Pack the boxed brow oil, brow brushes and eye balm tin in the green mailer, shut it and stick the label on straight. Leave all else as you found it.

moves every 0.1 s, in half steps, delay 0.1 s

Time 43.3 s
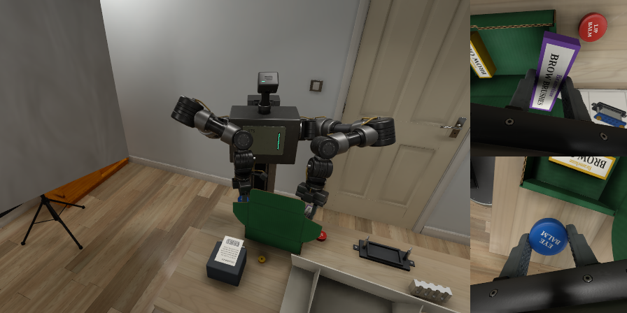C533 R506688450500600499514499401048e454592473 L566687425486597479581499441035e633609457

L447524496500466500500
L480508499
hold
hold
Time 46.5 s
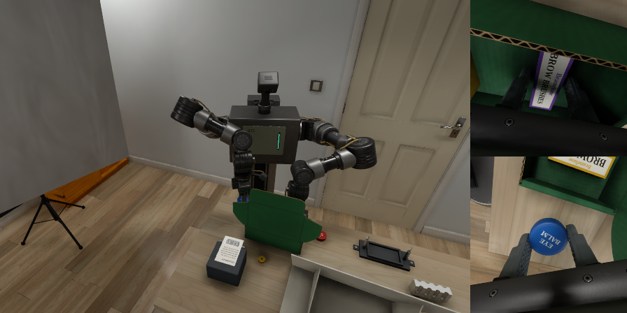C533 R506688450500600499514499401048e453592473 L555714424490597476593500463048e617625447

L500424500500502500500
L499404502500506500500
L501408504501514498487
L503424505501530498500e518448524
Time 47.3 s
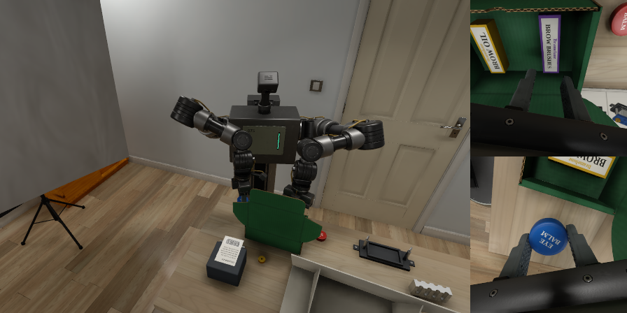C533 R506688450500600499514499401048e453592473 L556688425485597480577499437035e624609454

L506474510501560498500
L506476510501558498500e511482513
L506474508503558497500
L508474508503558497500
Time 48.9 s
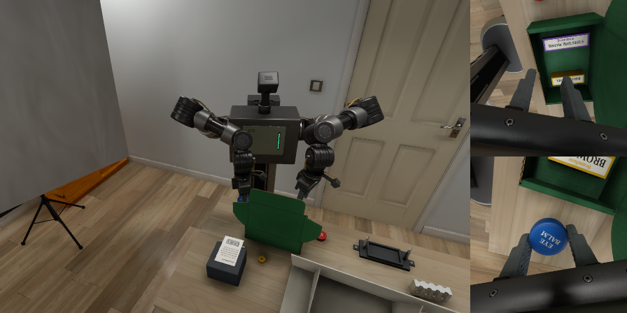C533 R506688450500600499514499401048e453592473 L564666430490599511424500436035e617588465

L512476493497558497500e465466521
L511478489496558499500e463468521
L513478485496560499500
L511482482496560499500
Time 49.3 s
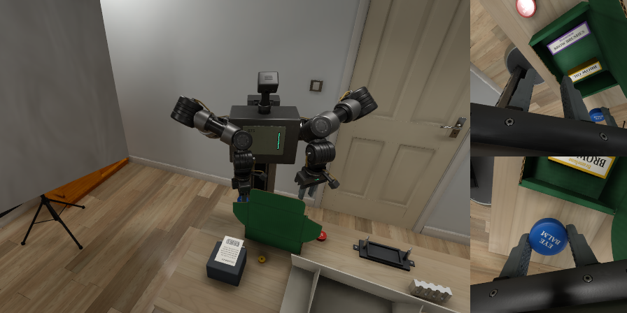C533 R506688450500600499514499401048e453592473 L566662429496599512405500467035e612583469

L510484480496558499500
L508486477498558501500e470492504
L507488475498560501500e470496502
L505492474496560501500e473500499
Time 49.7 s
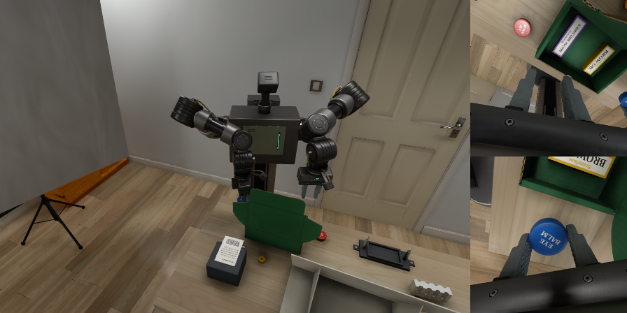C533 R506688450500600499514499401048e453592473 L568658424501599510401499515035e604580471

L506494472496560501500e475502499
L506494472496560501500e476502497
L504496472498558501500e481504495
L502500471498558501500e483506493
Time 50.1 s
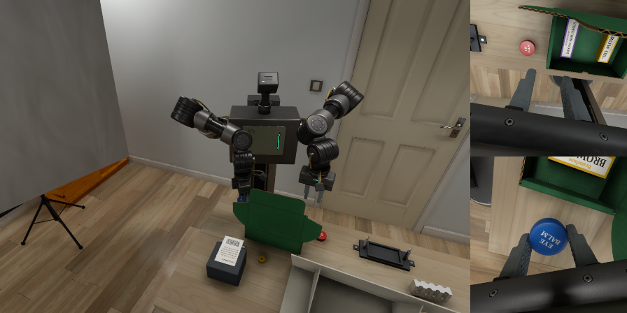C533 R506688450500600499514499401048e453592473 L569656418504600507416500555035e599580471

R508500500 L504502472498560501500e488510490
R552496494 L504504472497560503500e491514487
R598492482 L502504471499560504500e491514487
R621496467 L504506472499558504500e489514489
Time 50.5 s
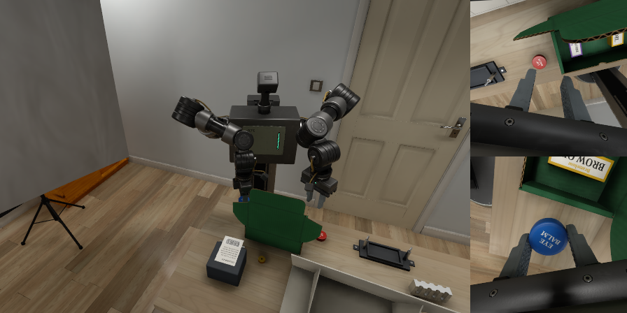C533 R509687449500600499514499401048e457592473 L569657413505600504442500581035e597582469

R621502453 L506506472499558504500e491514487
R608516439500502500500 L501508473499560504500e494518486
R590534431 L499506473499558504500e493516488
R561558446501500498500 L497508472499560502500e491516489
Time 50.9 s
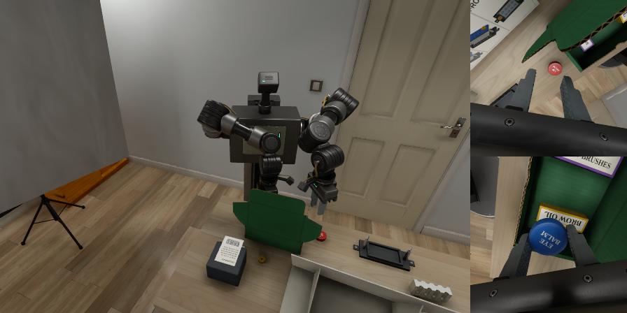C533 R534688440500600500514500401048e481596469 L570658407503600502480499598035e595585466

R532578467 L499508473499560502500e489518487
R510586486 L497508472499560504500e490518485
R499584496498500499500 L499508475499554504500e491514489
R498570499 L500504485499534502500e495508496
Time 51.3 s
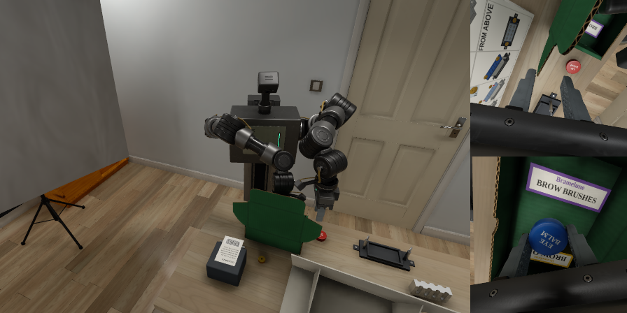C533 R542703432500600501514501401048e493608464 L570660401501600501523499597035e593589464

R500552500498500499513
R500526500 L500498500498502499500
R499510502500500500500
hold
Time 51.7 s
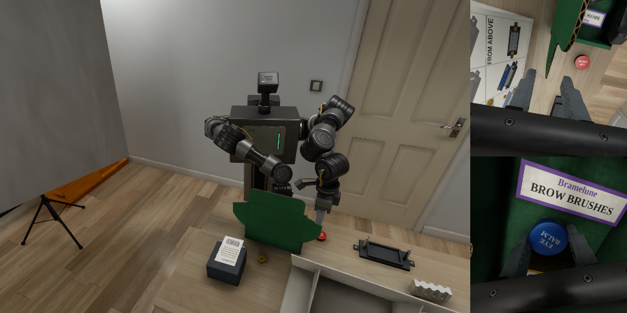C533 R542714432500600500514500401050e494616462 L570660399500600500538500593035e592590463

hold
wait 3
R500498500
R502498501
hold
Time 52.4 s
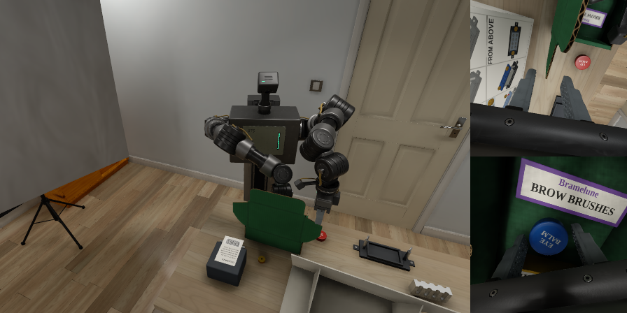C533 R542714432500600500514500401061e494616462 L570660399500600500538500593035e592590463

hold
hold
R499462502
R499424502
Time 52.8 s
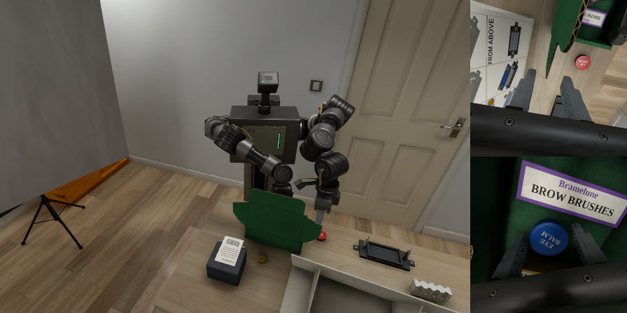C533 R543712432500600500514500401061e494614462 L570660399500600500538500593035e592590463

R498404501
R496406507500502500474
R486404521500510500500
R476400535502518501500 L500500500
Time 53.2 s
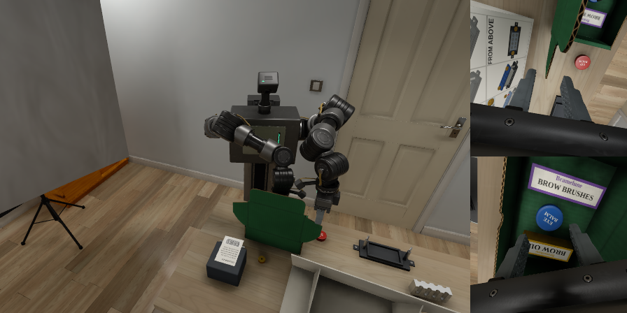C533 R542694433500600500513500401048e492604466 L570660399500600500538500593035e592590463

R462400548502526501500
R452400553500530500500
R437404549500532500500
R423410537502532501500
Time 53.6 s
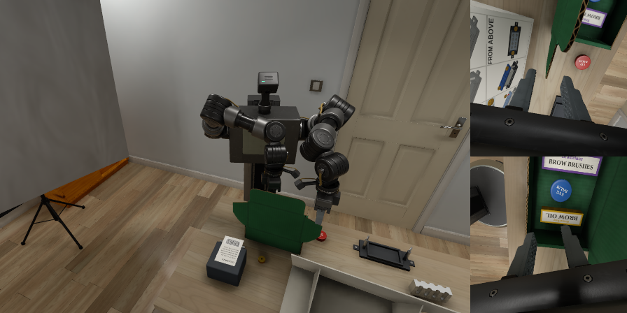C533 R532671444500600499491499400035e477587475 L570660399500600500538500593035e592590463

R411420515502532501500
R403430492502532501500
R402450465502528501500e450466538
R406472441501524502500e472476527
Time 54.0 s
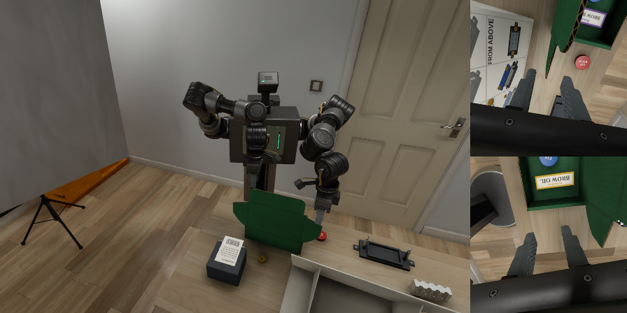C533 R513656443501600500469500405035e462579483 L569660399500600500538500593035e592590463

R423506418499516502500e493504496
R444532412
R470532438
R489516472
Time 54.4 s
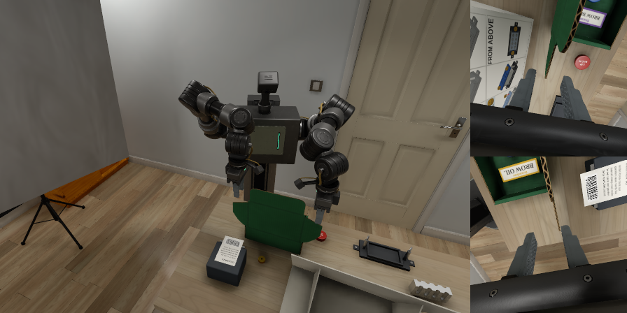C533 R500659429500600500463500407035e461581481 L570660399500600500538500593035e592590463

hold
hold
hold
hold
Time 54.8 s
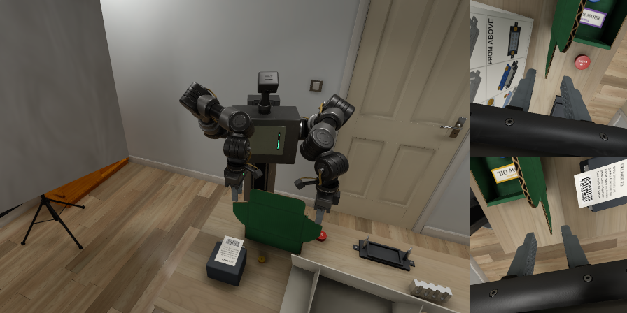C533 R500660428500600500463500407035e462582480 L570660400500600500538500593035e592590463

hold
R501502498
hold
hold
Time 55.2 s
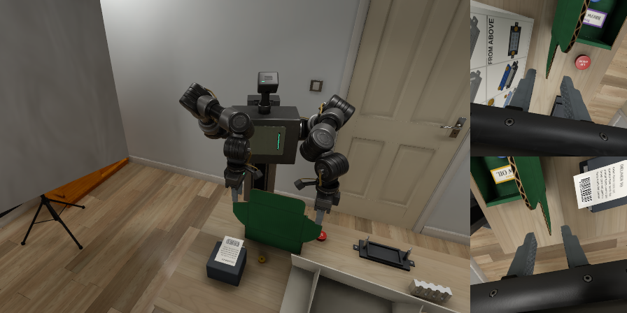C533 R500660427500600500463500407035e462582480 L570660399500600500538500593035e592590463

R500502500
R501502498
hold
R500510500 L500512500
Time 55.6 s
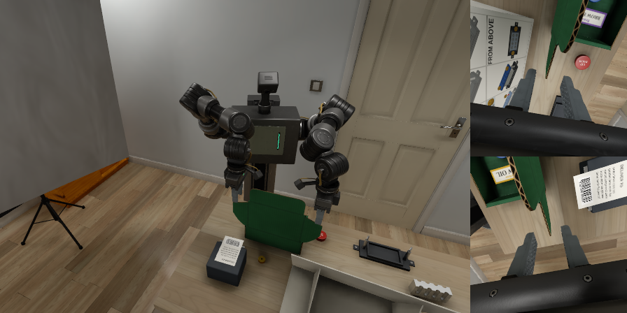C533 R500660427500600500463500407035e462582479 L570660399500600500538500593035e592590463

R499530502 L500532500
R499548502 L500548500
R501554498 L498554499502498501500e523530477
R501542498502500501465 L498542499502498501465e518530480
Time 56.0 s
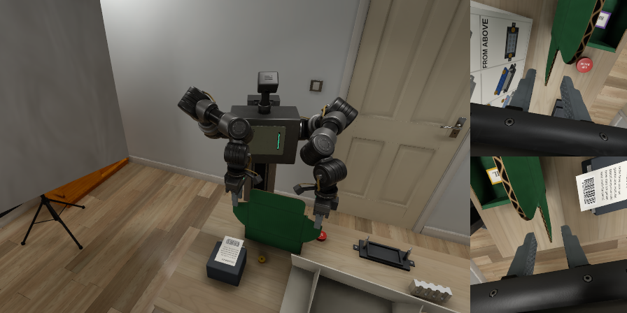C533 R500667427500600500463500407035e461585477 L570667399500600500538500593035e594592461

R500520500 L500522500
hold
hold
hold
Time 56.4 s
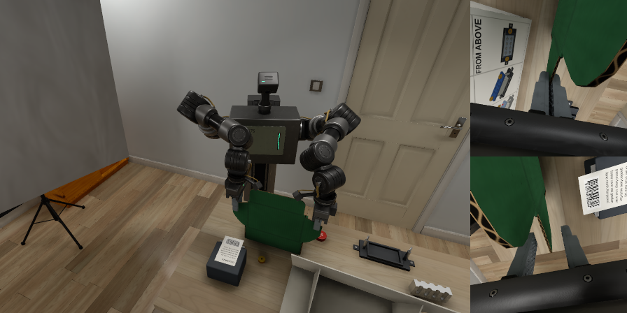C533 R500671427500600501463500407035e460588475 L570672399500600500537499593002e596596459

L500498500
hold
hold
hold
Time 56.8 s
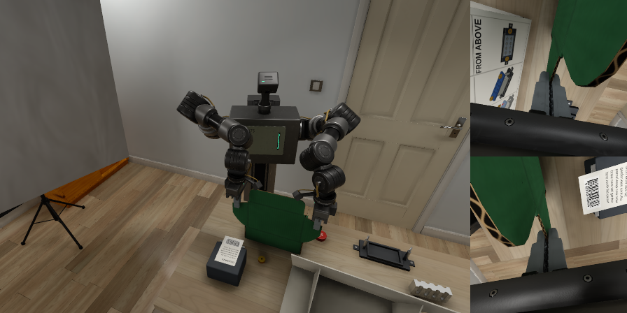C533 R500671427500600501463501407002e460588475 L570672399500600501537499593002e596596459

hold
R501498504500512500500 L501498504499490502500
R505500512498530499500 L503500511499470502500
R510500517498546499500 L505500518499456502500
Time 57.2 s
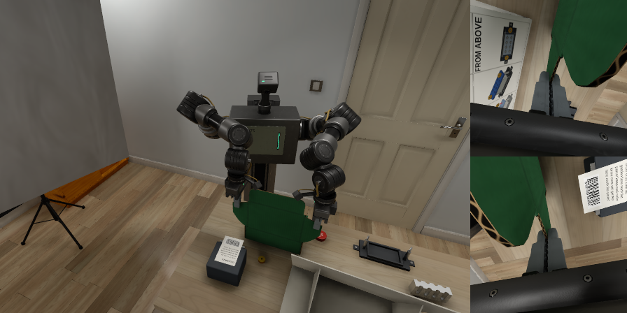C533 R500671428499600500454500411002e459588475 L570672400500600500528500596002e598595459

R512500518498550499500 L504500522499450502500
R514500518498550499500 L504498524499448502500
R516500517496550499500 L502500523499448504500
R516500517496552499500 L499500525497450503500
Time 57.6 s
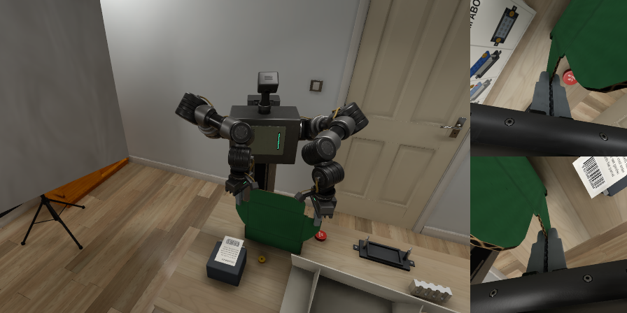C533 R503671431499600499429499430002e458589474 L571672404500600499497501600002e603595459

R518500517494552498500 L497502524496450505500e537492508
R520502516492550498500e503494503 L495502526496450505500
R520502516492550500500e512486510 L494502528494448507500
R522502517490550499500e512490508 L493502527493448509500
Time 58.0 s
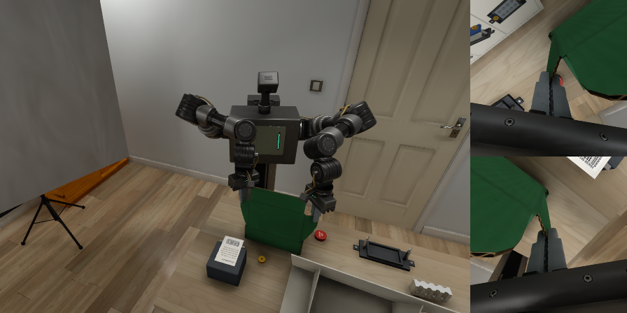C533 R506672434498600495409496460002e458589474 L570672409498600495462504592002e611594460

R523504515488552499500e512498501 L493504525493450509500e537498510
R523506513488550499500e513502497 L493506525493450510500e532492513
R524508511486550498500e516502494 L491506526490450512500
R524510511482550497500e523494500 L489508526490450514500
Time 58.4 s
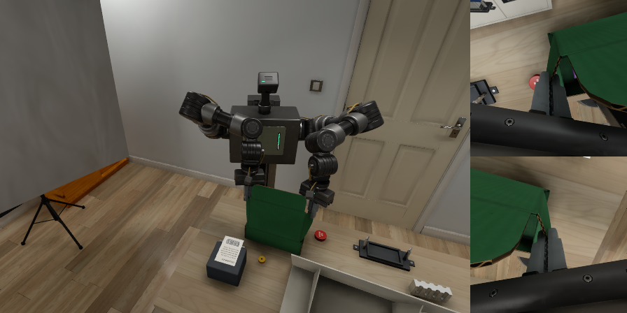C533 R512673438495599487400494499002e462588474 L568673415494599486428506570002e621594462

R526510511481550495500e531484509 L489508526489450516500
R526512511481548495500e533488509 L489510524489452516500
R524512511478544496500 L490510522489456518500
R518514511478532498500 L492512521485466517500
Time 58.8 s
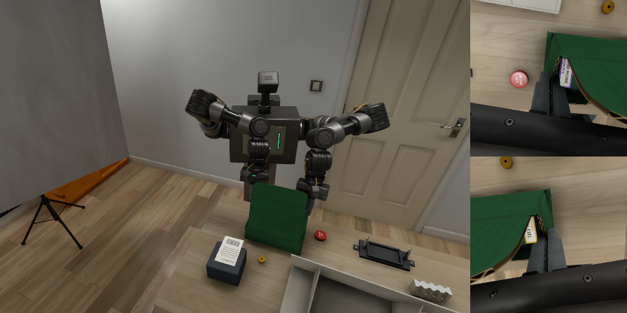C533 R516675439491597477405498530002e467586476 L566675419491597476410502544002e626596462

R511514511479516502500 L499514518482484514500
R508516515478504506500e541490509 L504516516480496511500
R508518517477500508500e555480519 L506518516479500509500
R507520519475500510500e564482522 L506520516477500508500
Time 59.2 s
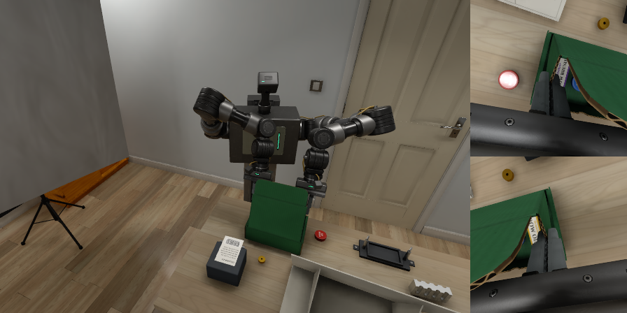C533 R519678442485592463408502540002e475585476 L566678423484591462406498534002e633599463

R505524518472500511500e574494518 L507522519475500510500
R506526516470500510500e585504515 L507526519474500511500
R506528514470500512500 L506528516474500511500
R505522512475500510500 L503522511479500509514
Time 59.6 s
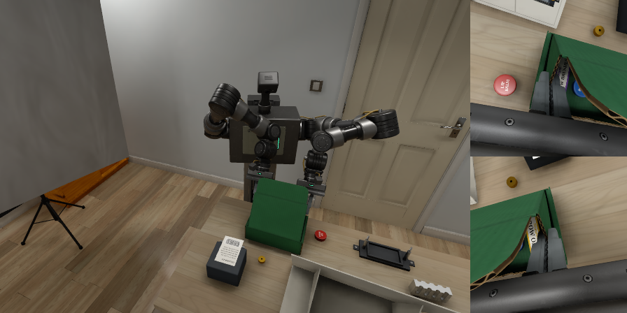C533 R520683446478579444408502540002e494584481 L568684427477578442406498535002e639604462

R502512507 L502510507
hold
hold
hold
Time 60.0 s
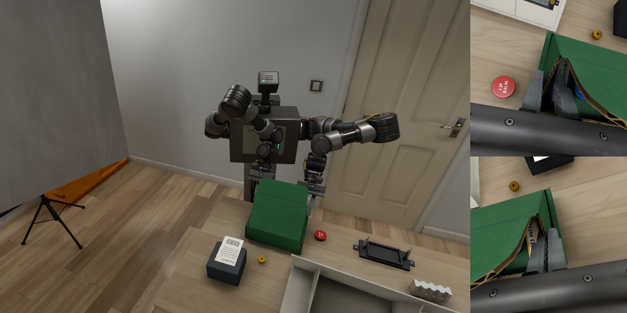C533 R521685447476576439408503539002e500585482 L568685427475575439406498535016e639606462

hold
L507488510506500500500
L517464528519500499500
L524454542533500507500
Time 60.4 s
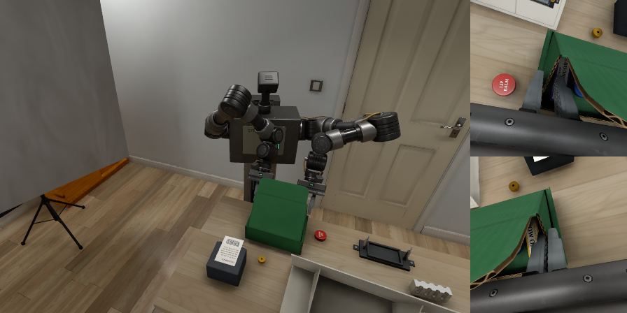C533 R521685447476576439408502539002e500585482 L570682430476579443406496535016e642603465

L522462541543498518500
L518476532546498527500
L515482521549498532500e574536541
L511484511549500532500
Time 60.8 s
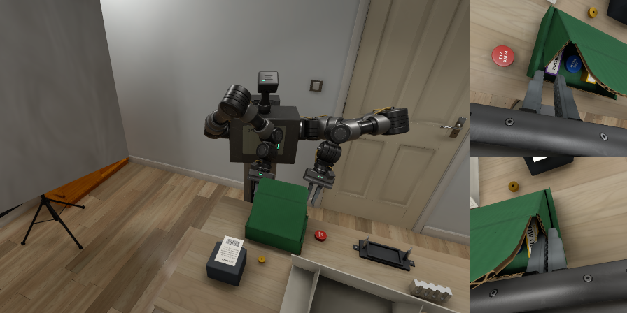C533 R520685447476576439408502539002e500585482 L574676436465587466408474530016e655605472

L509484505547500532500
L506484500547498532500
L505486495547498532500
L507484491549498532500
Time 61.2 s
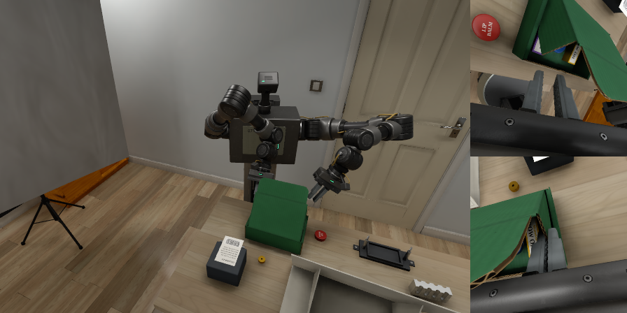C533 R520685447476576439408503539002e500585482 L575673437445584496417446515016e665613477

L507484490549498532500
L505484489548498530500
L503482488547498532500
L501482488547498532512
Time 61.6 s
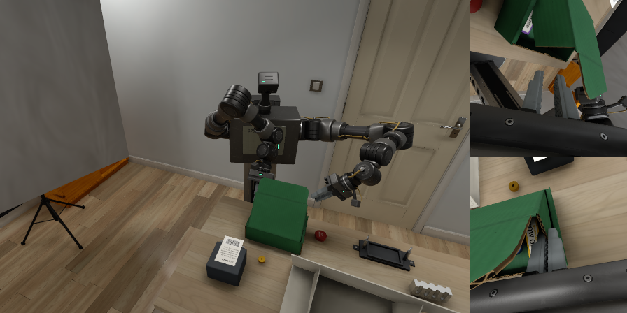C533 R520685447476576439408502539002e500585482 L577669434426563524433427488016e667624474

L501482490547498532500
L498482491547498532500
L496482491547498532500
L494482490547498532500
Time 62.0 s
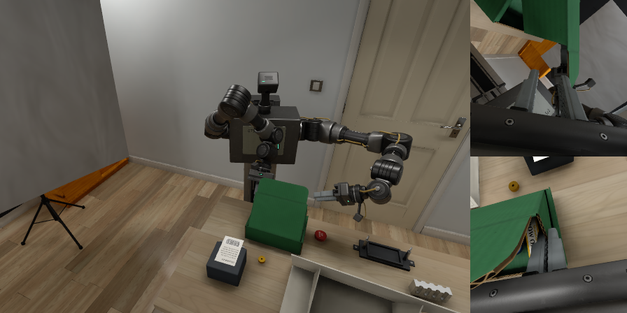C533 R520685447476576439408502539002e500585482 L577666432416538538448422464028e667632471

L492484492547498532500
L492484492549498532500
L490484491549498532500
L493488494537498525500
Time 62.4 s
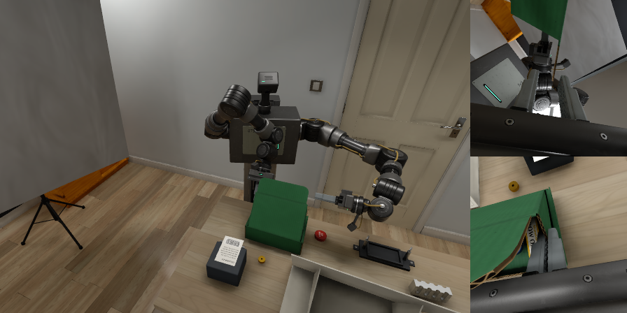C533 R520685447476576439408502539002e500585482 L576662430411504545466430438028e666651469

L497494497519498514500
hold
hold
hold
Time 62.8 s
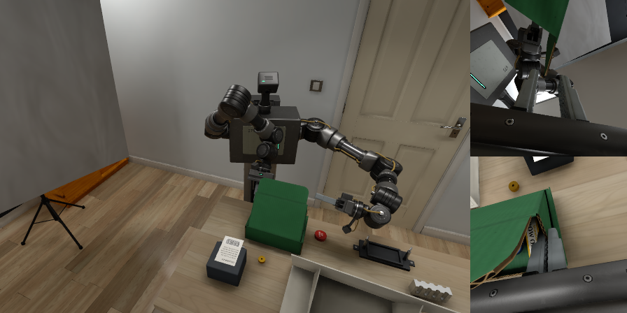C533 R520685447476576439408503539002e500585482 L575661430410491544472436429028e665663470

hold
hold
L483498510500502500500
L464496517
L455496521498502499500
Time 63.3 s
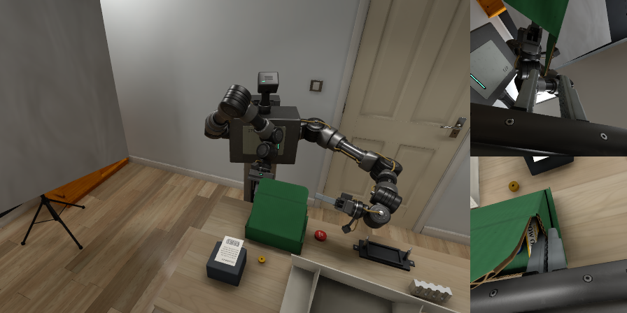C533 R521685447476576439408502539002e500585482 L574661431411491544472436429028e664664469

R498500499498500499514 L460496518498502501472
L476498512
hold
hold
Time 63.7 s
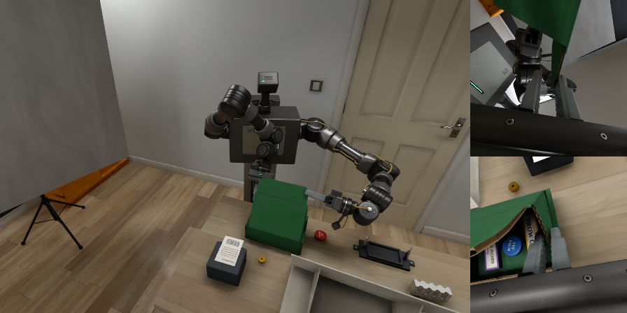C533 R520685447476575439408503539016e500585482 L566660434411490545471435430004e662667468

R501496504502500499500
R503474526512500495500
R501448550522498487500
R487436569529494477500
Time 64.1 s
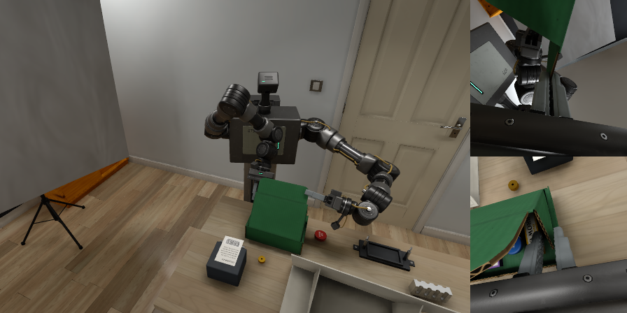C533 R521681450478579443408503540016e493580484 L567660434411490545471435430002e662667468

R469440566536492468500
R449456519536490466500
R433472463534490466500
R427486428531492469500e317560487 L499506502498500501500
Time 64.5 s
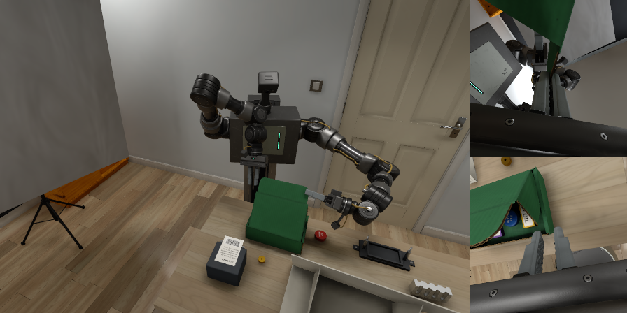C533 R514670458499593462408514536016e454579484 L567660435411490545471435430002e663667469

R428494414528494475500e358564494 L502510507493500502500
R443502405525494478500e406564486 L506516514489500503500
R461512400520494479540e446560477 L507522519484500504500
R491526396516494481540 L509526521481500507500
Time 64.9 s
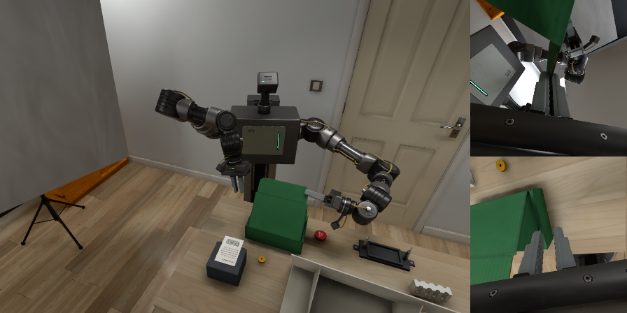C533 R501669443517596480409523535016e435589483 L567662436411491546472431433002e664667470

R520542400511496489540 L511530522481500507500
R552554409508498492540 L511532520481500507500
R574558421506498493527 L512530518481500507500
R588560437507498491500 L508528515484500506500
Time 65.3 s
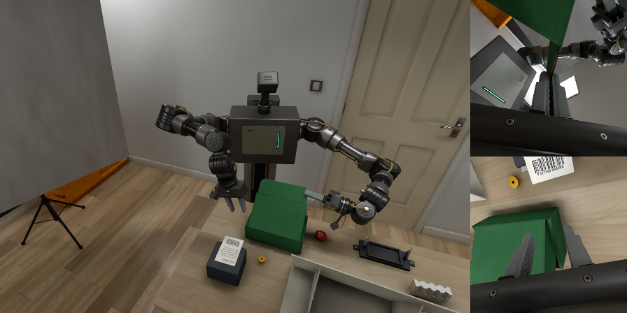C533 R503677422527596490411529535047e439600472 L569667440412492547477421443002e667667473

R597560450507498491500 L505522512486500505500
R604560460509498490500 L504518509489500503500
R600556468509498490500 L503512505
R567536483 L501508502
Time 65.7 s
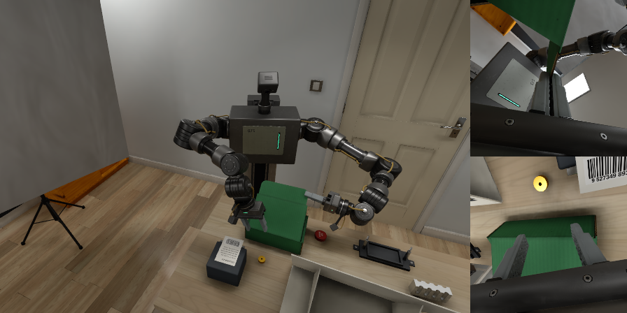C533 R521689410534594497413533536060e457612461 L570671443412493548480415451002e668667474

R530514496501498498500 L502502501498498499500
L500500500
R501500502
hold
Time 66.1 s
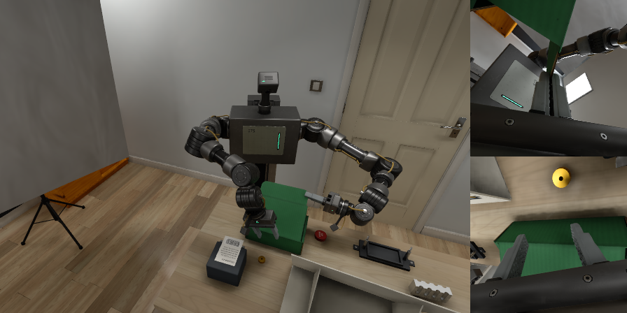C533 R530694408536593499413534536060e465617459 L570672444412494547481414453002e669667475

hold
hold
R501498502
hold
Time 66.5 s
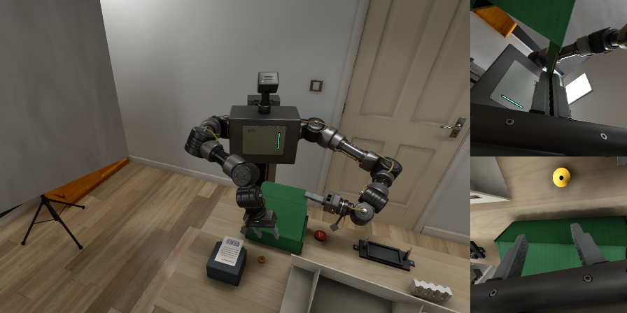C533 R530694408536593499413534536060e465617459 L570672444412494547481414453002e669667475

hold
hold
R503518505
R504536507500498500500
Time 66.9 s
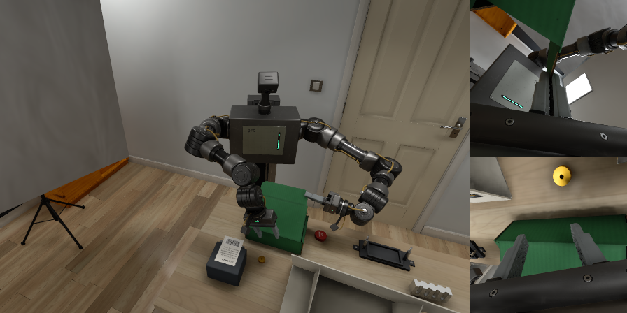C533 R530694408536593499413534536060e465617459 L570672444412494547481414453002e669667475

R506542510502496499500
R506536508e499516496 L500502500500500500500
R505530512500498500500 L500504500493500504500
R506520514 L500506500481500507500
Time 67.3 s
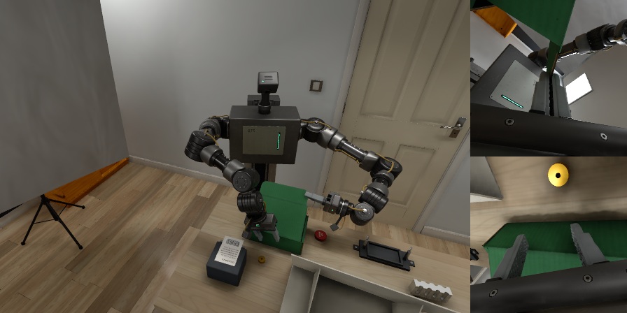C533 R531701410537593500413534534060e465621457 L570672444412494547481414453002e669667475

R504510509 L500506500468500512500
L499506498456500517500
L497508495449498519500
L496510493444498522500
